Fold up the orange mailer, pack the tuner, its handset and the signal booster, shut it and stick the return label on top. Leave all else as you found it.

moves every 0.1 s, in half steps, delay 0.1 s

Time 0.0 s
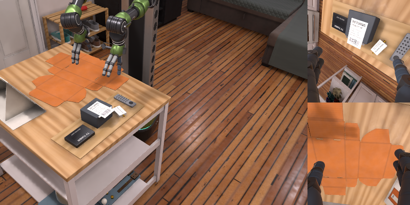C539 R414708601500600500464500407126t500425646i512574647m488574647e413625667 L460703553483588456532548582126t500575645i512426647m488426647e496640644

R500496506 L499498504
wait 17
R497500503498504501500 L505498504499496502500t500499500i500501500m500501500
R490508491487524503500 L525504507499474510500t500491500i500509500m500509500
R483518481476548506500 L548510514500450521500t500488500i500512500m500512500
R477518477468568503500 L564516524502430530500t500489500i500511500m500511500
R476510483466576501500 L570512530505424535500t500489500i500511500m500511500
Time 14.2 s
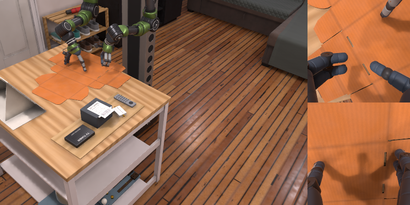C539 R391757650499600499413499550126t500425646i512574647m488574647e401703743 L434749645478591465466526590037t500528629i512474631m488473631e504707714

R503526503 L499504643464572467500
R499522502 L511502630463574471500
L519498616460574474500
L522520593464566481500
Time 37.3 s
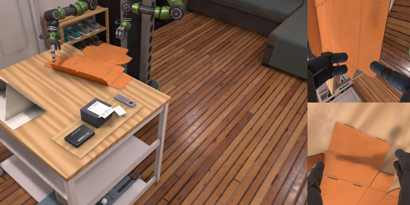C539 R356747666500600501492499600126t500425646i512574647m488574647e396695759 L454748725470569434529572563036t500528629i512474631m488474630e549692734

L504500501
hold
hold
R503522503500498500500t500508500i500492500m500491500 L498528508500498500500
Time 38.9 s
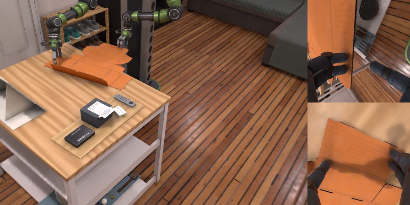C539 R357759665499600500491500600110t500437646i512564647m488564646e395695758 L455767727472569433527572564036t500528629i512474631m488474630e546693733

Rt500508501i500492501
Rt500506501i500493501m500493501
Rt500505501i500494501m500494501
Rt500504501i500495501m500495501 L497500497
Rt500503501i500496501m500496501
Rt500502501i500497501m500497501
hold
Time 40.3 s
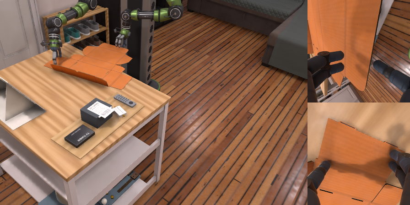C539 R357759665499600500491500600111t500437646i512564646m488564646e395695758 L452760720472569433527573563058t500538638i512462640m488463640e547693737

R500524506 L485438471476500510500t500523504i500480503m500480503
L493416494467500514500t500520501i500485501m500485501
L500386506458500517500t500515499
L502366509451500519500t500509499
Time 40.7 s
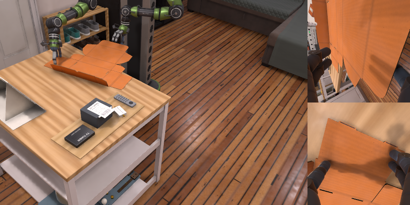C539 R357759665499600500491500600110t500436646i512564646m488564646e395695758 L450748715468557424522582552109t500565645i512439646m488439647e548693738

L500354500443500524500
L494352492437500526500t500501500
L489356480432498529500t500498501
L485366471429498530500t500496501
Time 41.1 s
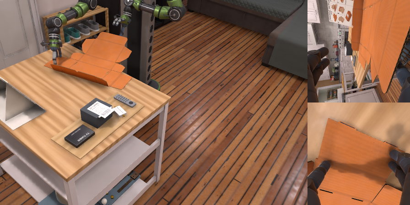C539 R357759665499600500491500600110t500437646i512564646m488564646e395695758 L450723715462525411510597523118t500572644i512437647m488437647e548691727

L480378459429498532500t500494502
L477392448427500531500t500493502
L472412436427500529500t500493501
L468432429430500526500t500494501
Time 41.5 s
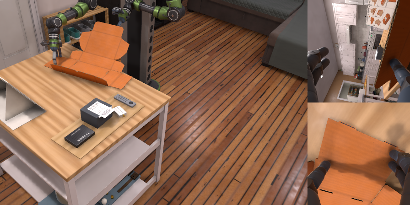C539 R357759665499600500491500600110t500437646i512564646m488564646e395695758 L447702708462481409492598483114t500568645i512437647m488437647e546692724

L456466421442500523500t500495501
L443500415456500517500
L424546416470502510500t500497500
L410582423t500499500
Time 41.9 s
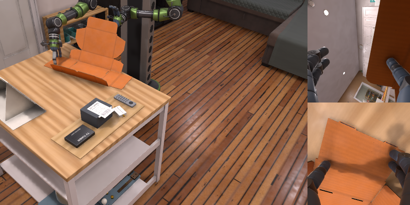C539 R357759665499600500491500600110t500436646i512564646m488564646e395695758 L440695696468448421480586452108t500562646i512437647m488437647e546693736

L401608433496502499500t500500499
L400620441507500496500t500503499
L403620446519500493500t500503499
L407614447528500489500t500504499
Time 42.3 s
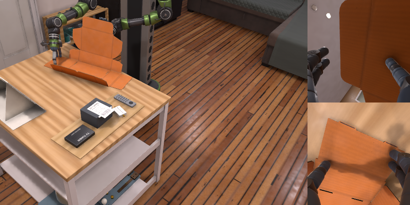C539 R357759665499600500491500600110t500436646i512564646m488564646e395695758 L424712685468446423479584450107t500561646i512437647m488437647e529698743

L414592443540500484500t500504499
L425570435550500479500t500504499
L436544424561500474500t500504500
L445526416571500470500t500504500
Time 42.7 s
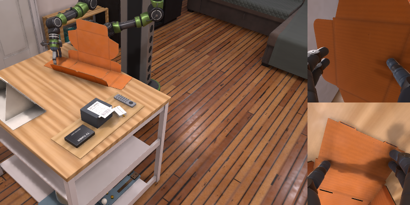C539 R357759665499600500491500600110t500436646i512564646m488564646e396695758 L410728675464467413488595470109t500563645i512437647m488437647e513700742

L450518411577502470500t500506499
L457520411580502468500t500511498
L461520418577502470500t500507498
L468520431570502472500
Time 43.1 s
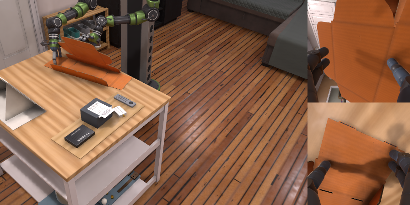C539 R357759665499600500491500600110t500436646i512564646m488564646e395695758 L402732660463513408505599512110t500564646i512437647m488437647e504700739

L475520449558502477500
L483516466547502482500t500503499
L488514478532500488500
L492512485521500491500
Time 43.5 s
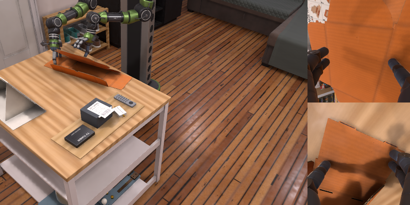C539 R357759665499600500491500600110t500436646i512564646m488564646e395695758 L399735652466547419518588543111t500565645i512437647m488437647e491697731

L496510491
Lt500503500
Lt500502500
hold
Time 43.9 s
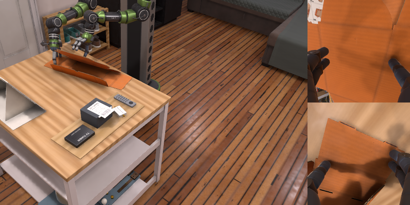C539 R357759665499600500491500600110t500436646i512564646m488564646e396695758 L398736651467554423521584550112t500566645i512437647m488437647e487696728

hold
L543498508475496514500t500501500
L593488518455494529500
L644488528440490550500
L670488529442488565500t500499500
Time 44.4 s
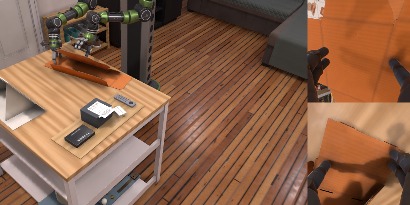C539 R357759665500600500491500600111t500437646i512564646m488564646e396695758 L403735652465545418515589542113t500567645i512437647m488437647e495698732

L682500524455490579500
L678510517470494583500
L648516506491496570500t500499500
L613516497506496554500t500499500
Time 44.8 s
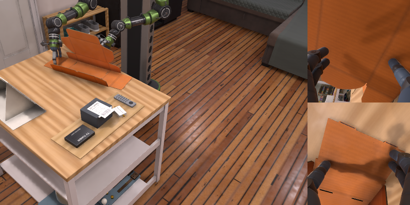C539 R357759665499600500491500600110t500436646i512564646m488564646e395695758 L431734655460506408475595517112t500566645i512437647m488437647e526698752

L584516488514496539500t500498500
Rt500501500 L571518483517496534500
L572520479527496528500t500499500
L586526474548496520500
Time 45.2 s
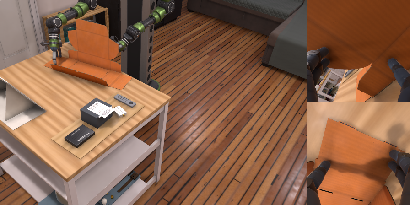C539 R357759665499600500491500600110t500436646i512564646m488564646e395695758 L448736654461501408450584522110t500564645i512437647m488437647e531695765

L595532471572494510500
L593538472591486501500
L581542469599478497500
L560546463601472503500
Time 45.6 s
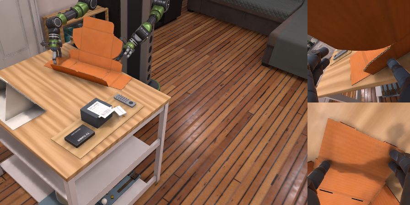C539 R357759665499600501491499600111t500436646i512564646m488564646e395695758 L463742650464529412442567546110t500564645i512437647m488437647e521695770

L539544451601466512500
Rt500500501i500499500 L514538442598458515500
L496528434595452510500
L478522438591446501500
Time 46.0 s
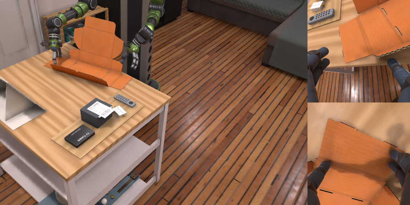C539 R357759665499600501491499600111t500436646i512564646m488564646e395695758 L472750643474572436429531564110t500564645i512437647m488437647e513699752

L466514443590444490500
L450512455589444479500
Ri500498501 L439508466583450471500
Rt500501500 L425504479566466471500t500501500
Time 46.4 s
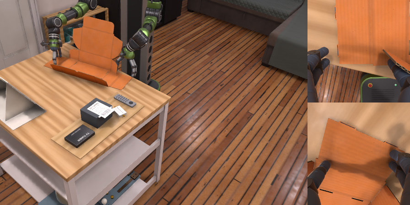C539 R357759665500600500491500600111t500437646i512564646m488564646e396695758 L468754634491597476412503547110t500564645i512437647m488437647e507698723

L417504493548482476500
Rm500497501 L416504512536494483500
Rm500497501 L422506528529498487500
L436506542521498491500t500501500
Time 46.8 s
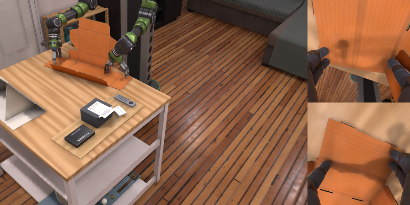C539 R357759665500600500491500600111t500437646i512565646m488565646e396695758 L456755633507599509406503534110t500564645i512437647m488437647e497690702

L450508550514498494500
Rm500498501 L468506555510498494500
Rt500499500 L480504555505498495500
Ri500498501 L489500545503498497500
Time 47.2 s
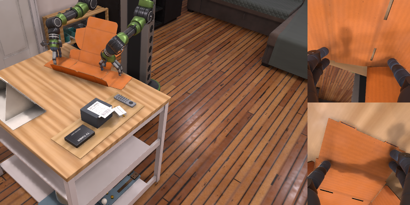C539 R357759665500600500491500600111t500437646i512565646m488565646e396695758 L447757641512597519406504534110t500564646i512437647m488437647e493689701

L496498530
L500484506500498500500t500501500
L503470488496496501500
L510450474492490500500
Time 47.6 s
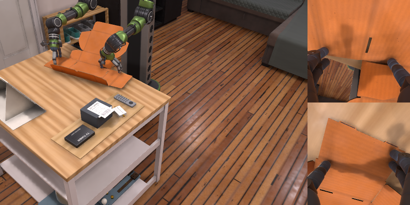C539 R357759665499600500491500600111t500437646i512564646m488564646e396695758 L446756646513597521406505533110t500564646i512437647m488437647e493691706

L514430466487484496500
L513406460483472493500
L512396449477460492500
L514408427476450491500
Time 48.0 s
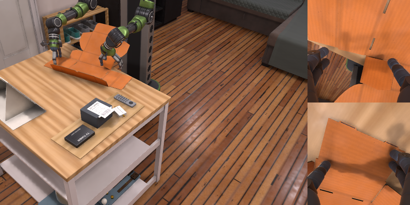C539 R357759665499600500491500600111t500437646i512564646m488565646e396695758 L448746641513598515403509524111t500565646i512437647m488437647e494691706

L516434405477444492500
L519468383484444491500
L517496372490446493500t500499500
L514520369494450492500
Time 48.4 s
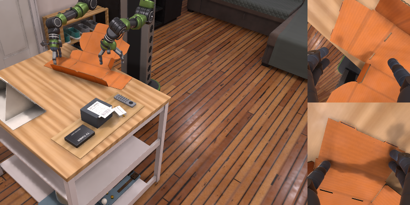C539 R357759665499600500491500600111t500437646i512564646m488564646e395695758 L450733627514599507401514493111t500565646i512437647m488437647e494689702

L506540381498458493500
L499564415500466492500
L497576460502478492500
L504566514506488493500
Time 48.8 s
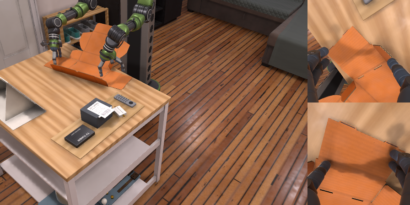C539 R357759665499600500491500600111t500437646i512564646m488565646e396695758 L452738607516598510407518467110t500564646i512437647m488437647e490680687

L514548552508498494500
L524530575507508498500
L525520580503518503500
L516522577494530513500
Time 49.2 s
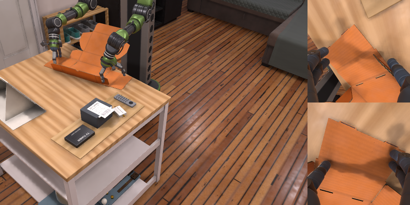C539 R357759665499600500491500600111t500437646i512564646m488565646e396695758 L454747611519597514410523464110t500564646i512437647m488437647e491682690

L499526568486542519500
L478530556481550524500
L457530542477558523500
L438526522476562520500
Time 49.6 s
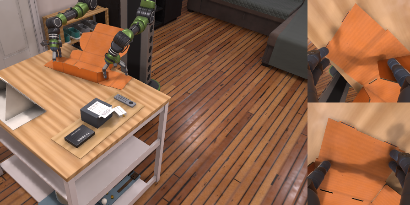C539 R357759665499600500491500600111t500437646i512564646m488565646e396695758 L455751623512599505402513482110t500564646i512437647m488437647e497691703

L426524504477562514500t500501500
L423518485478556511500
L427516473481546507500
L436510469488534505500t500501499
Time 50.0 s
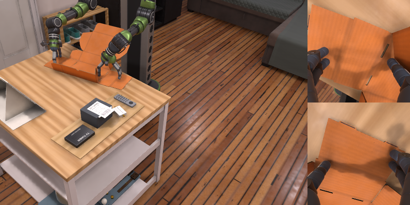C539 R357759665499600500491500600111t500437646i512564646m488565646e395695758 L444755624501599489401503516110t500564646i512437647m488437647e496692706

L449506469495520503500
L465502476498510501500t500501499
L478500483
Lt500502500
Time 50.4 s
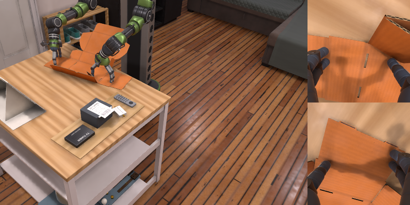C539 R357759665499600500491500600111t500437646i512564646m488565646e396695758 L435757619497599485405502531110t500564645i512437647m488437647e491687699

L495500496500500500500
L498500499
hold
hold
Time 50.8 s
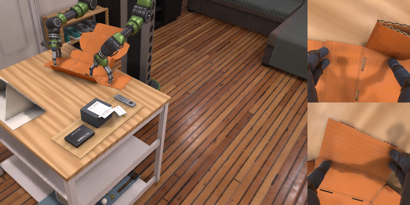C539 R357759665499600500491500600111t500437646i512564646m488565646e396695758 L434757618497599484405502532111t500565645i512437647m488437647e490686698

L494498515498510499500
L490496526494522500500
L484494518487544503500
L482492497481564503500
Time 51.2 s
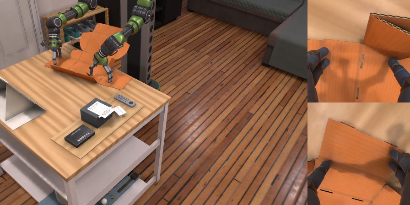C539 R357759665499600500491500600111t500437646i512564646m488564646e396695758 L433756621496598483408503539111t500565645i512437647m488437647e490687699

L477490477474582505500t500499500
L473490470472592505500
L470488475471596506500
L466486480471598506500
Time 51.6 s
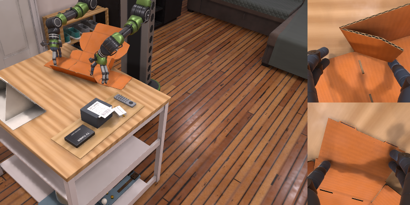C539 R357759665499600500491499600111t500437646i512564646m488564646e396695758 L429755617483595473435509575111t500565645i512437647m488437647e488685696

L464488494471600506500
L463488504472598505500
L466490517472594505500
L470490527474586503500
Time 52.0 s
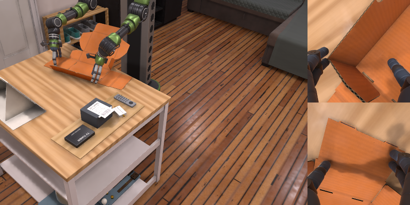C539 R357759665499600500491499600111t500437646i512564646m488564646e396695758 L423753616464589473485523596110t500564645i512437647m488437647e485680689

L482494541481568503500
L495498548487546503500
L507506550493524502500
L511512543
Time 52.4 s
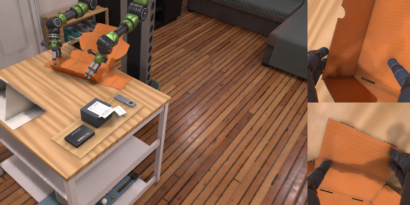C539 R357759665499600500491500600111t500437646i512564646m488564646e396695758 L420752623453586479520534592111t500564645i512437647m488436647e484680691

L510516530
R500522508 L507520521
R500512508 L503522511501500498500m500505501
R500498506 L502524507m500506501
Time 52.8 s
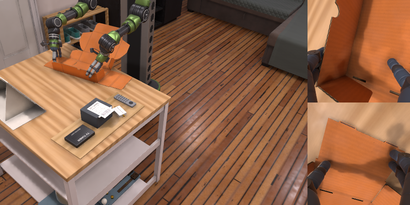C539 R357759665499600501491499600111t500436646i512564646m488564646e396695758 L422753627451585479522535591112t500564645i512437647m488433646e486685697

R500474506 L501526504
R501448513500494500500 Lt500502500m500506501
R496438553497470503500i500501500 Lt500503500m500505502
R490448603498440508500 L503522505t500504500m500505502
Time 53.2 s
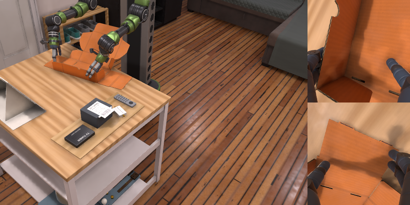C539 R357754667500600501489499599110t500436646i512563647m488563647e396695759 L422753627453586482523532592109t500562645i512437647m488436646e486684696

R488466617497430510500
R491480583 Lt500505500
R496492536499476502500
Lt500506499
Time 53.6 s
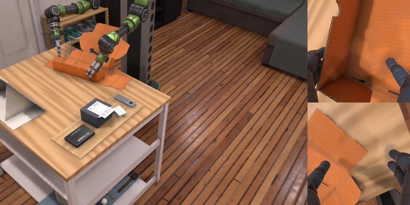C539 R355749683495600498458500591110t500436646i512563647m488563647e399698770 L422753628453586482523532592107t500561646i512437647m488438647e486684695

Lt500507499
R500500500 Lt500508499m500502501
L500500500500500500500
Lm500501500
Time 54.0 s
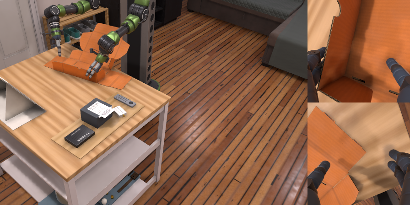C539 R355749683495600499457499590110t500436646i512563647m488563647e399698770 L422753627453586482523532592107t500562646i512437647m488439647e485684695

Lt500508498m500501500
L501500502m500500499
Lm500499500
Lt500503499
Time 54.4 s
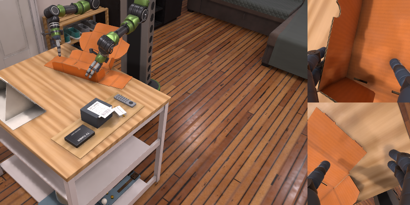C539 R355749683495600499457499590110t500436646i512563647m488563647e399698770 L421753627453586483524531592114t500569645i512437647m488439647e485683695

R502500501 Lt500495502i500504501m500503501
R503502488500506500500 L505510504496498501500t500490503i500507502m500507501
R506504479499512498500 L506522508491496502500t500485503i500510501m500510501
R501496517498492501500 L508526508491496504500t500485503i500508501
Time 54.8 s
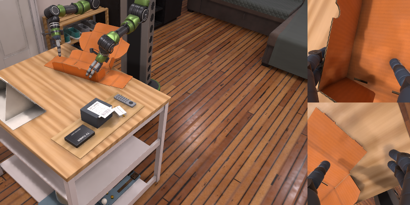C539 R355749682496600499458499591110t500436646i512563647m488563647e399698770 L422753628453586482524532592110t500568646i512441648m488440647e486684695

R493486575496456507500 Lt500488502
R498494618485426517500 Lt500491501i500502500
R512512626470412527500 Lt500494501i500500499m500502500
R534532609455418533500 Lt500496501i500499499m500501500
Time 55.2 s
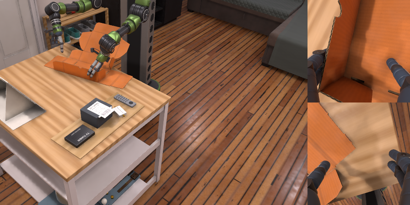C539 R354748694491599492438501578110t500436646i512563647m488563647e402699775 L422754629452586482522532592099t500562646i512447648m488445647e486685697

R548542586448428537500 Lt500496501
R558544545453444535500
R559540506460458530500 Lt500497501i500499500
R545530471473474522500 Li500499500m500500499
